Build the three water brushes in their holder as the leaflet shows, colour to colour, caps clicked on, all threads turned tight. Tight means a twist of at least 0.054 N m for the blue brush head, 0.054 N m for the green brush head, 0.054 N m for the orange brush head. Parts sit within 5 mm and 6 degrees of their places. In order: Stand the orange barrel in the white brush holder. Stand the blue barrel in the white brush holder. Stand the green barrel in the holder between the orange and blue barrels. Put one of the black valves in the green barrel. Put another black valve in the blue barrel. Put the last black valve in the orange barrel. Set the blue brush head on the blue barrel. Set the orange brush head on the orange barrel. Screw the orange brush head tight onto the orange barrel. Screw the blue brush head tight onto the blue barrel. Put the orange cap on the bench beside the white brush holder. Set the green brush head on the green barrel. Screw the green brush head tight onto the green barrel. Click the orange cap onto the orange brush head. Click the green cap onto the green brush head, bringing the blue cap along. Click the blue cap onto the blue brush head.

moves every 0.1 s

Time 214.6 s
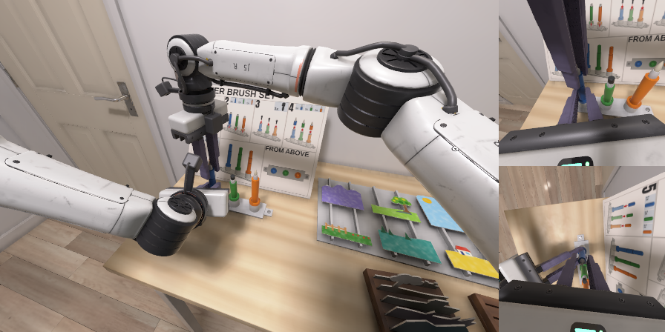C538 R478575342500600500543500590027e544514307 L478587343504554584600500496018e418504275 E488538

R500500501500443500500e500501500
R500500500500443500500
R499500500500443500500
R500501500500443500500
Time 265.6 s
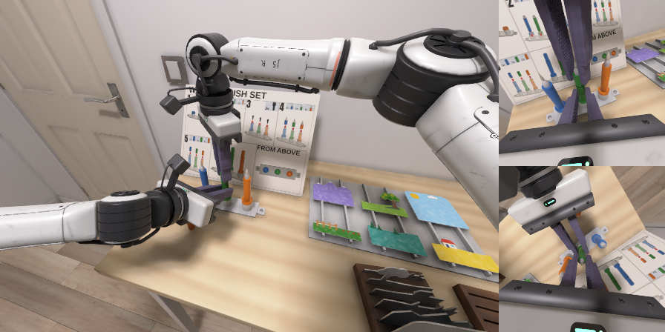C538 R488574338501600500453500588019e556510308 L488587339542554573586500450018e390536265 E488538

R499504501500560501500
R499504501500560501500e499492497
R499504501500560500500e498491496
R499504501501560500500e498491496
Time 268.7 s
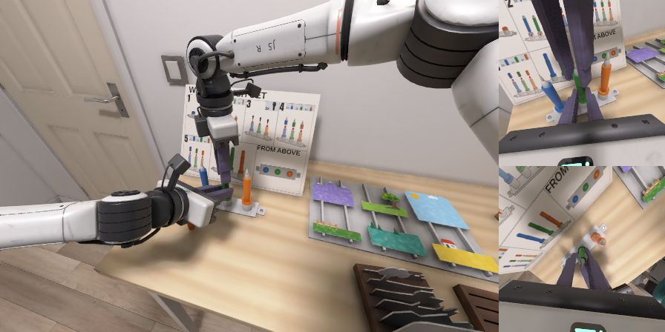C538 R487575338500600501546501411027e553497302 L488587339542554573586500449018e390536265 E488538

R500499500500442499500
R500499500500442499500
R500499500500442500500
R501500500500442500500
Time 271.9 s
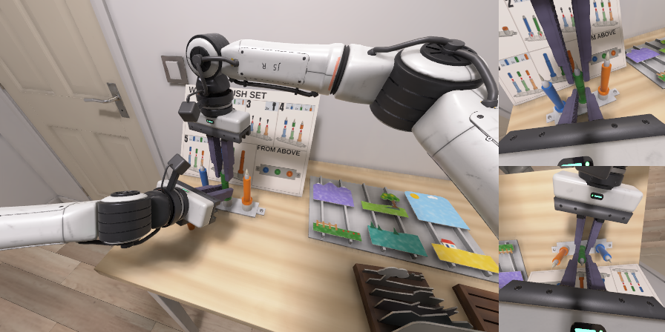C538 R488574338500600501418500557018e556512309 L488587339542554573586500449018e390536265 E488538

R499501500500559501500
R499501500500560501500
R499501501500560501500e499491497
R499501501500559501500
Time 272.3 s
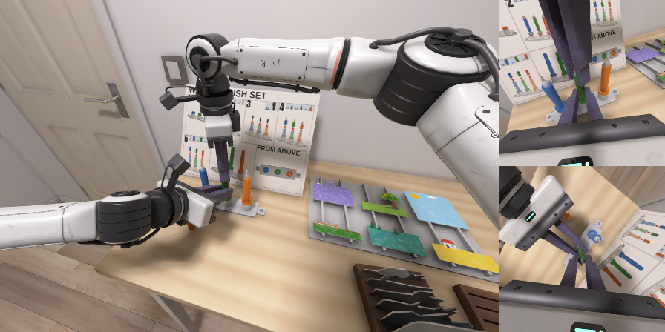C538 R488575338501600500493500600018e556509308 L488587339542554572586500450018e390536265 E488538

R499501501500559501500
R499501501501559501500
R499501501501559500500
R499501501500559500500
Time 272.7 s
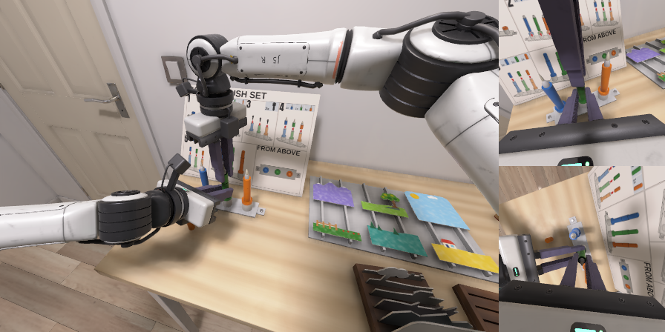C538 R488575338500600500565500576018e556506307 L488588339542555572586500450018e390536265 E488538

R499501501500560500500e496490495
R499501501501560500500
R499501501501559500500
R500501501500559501500
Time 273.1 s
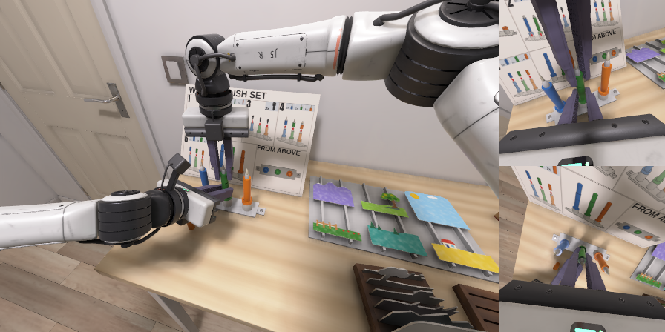C538 R487575338501600500599499485018e554502305 L488587339542554572586500450018e390536265 E488538

R500501502500559501500
R500501501501559500500
R500501501501559500500e494487492
R500501501500558500500
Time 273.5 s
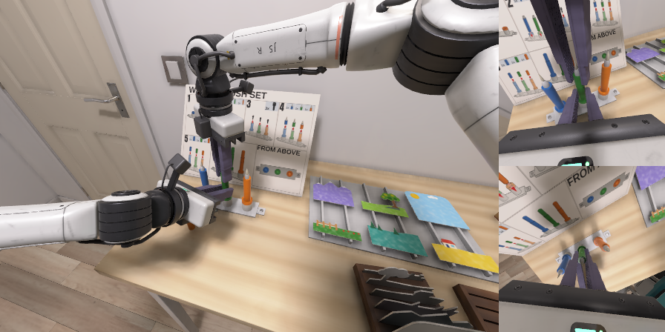C538 R487575338500600500551500414018e553497302 L488587339542554573586500449018e390536265 E488538

R500500501500552500500
R500500501500543500510
R500500501500527500509
R500500501500512500500
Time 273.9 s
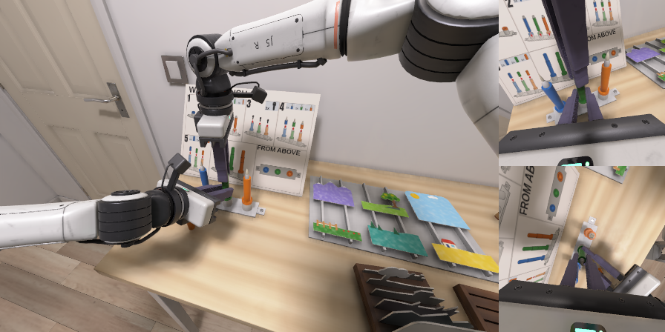C538 R487575338500600500491500400018e551495300 L488587339542555572586500449018e390536265 E488538

hold
hold
hold
hold
hold
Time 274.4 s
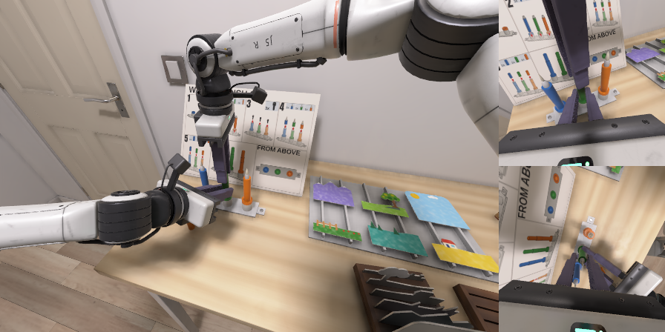C538 R487575338500600500488500401027e551494300 L488587339542554573586500449018e390536265 E488538

R500501500500476500500
R500501500500451500500
R500500500500442500500
R500500500500442500500
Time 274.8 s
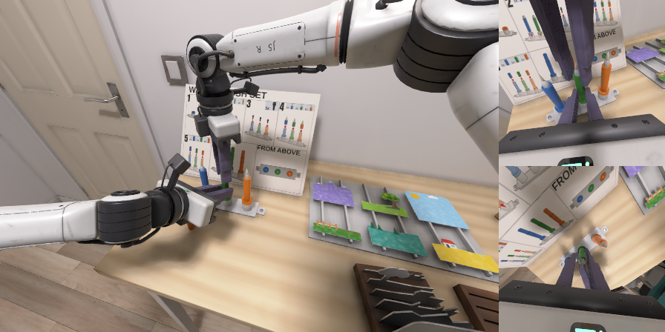C538 R487575338500600500544500410027e553498302 L488587339542554572586500449018e390536265 E488538

R500500500500442500500
R500500500500442500500
R500500500500442500500e503506504
R500500501501441500500
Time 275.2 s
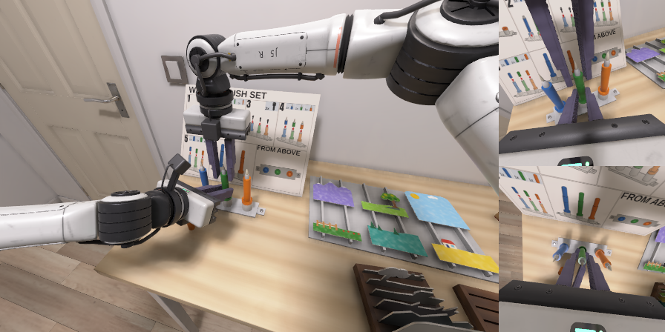C538 R487575338500600500599500487027e554502304 L488588339542554572586500449018e390536265 E488538

R500500500500441500500
R500501500500442500500
R500501501500442500500
R501500500500442500500
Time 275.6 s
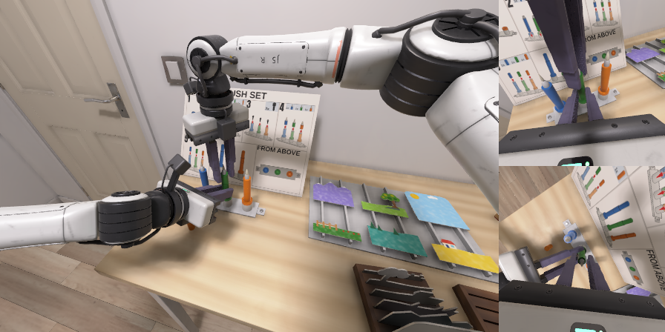C538 R488575338500600500573500568027e556506306 L488588339542554572586500449018e390536265 E488538

R500500500500442500500
R500500500500442500500
R499501500500442500500e500506502
R500500500500441500500
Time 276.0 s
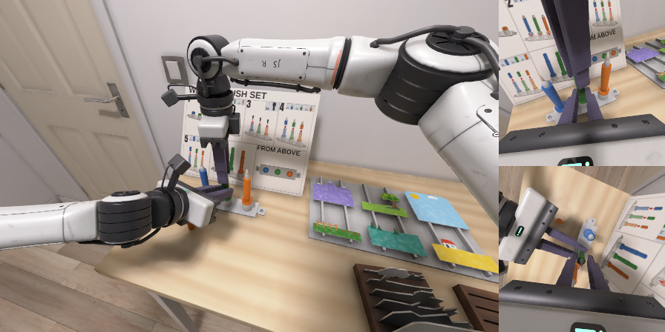C538 R487575338500600500494500600027e556509308 L488587339542554572586500449018e390536265 E488538

R500500500500441499500
R500500501500442500500
R500500500500442500500
R500500500500442500500
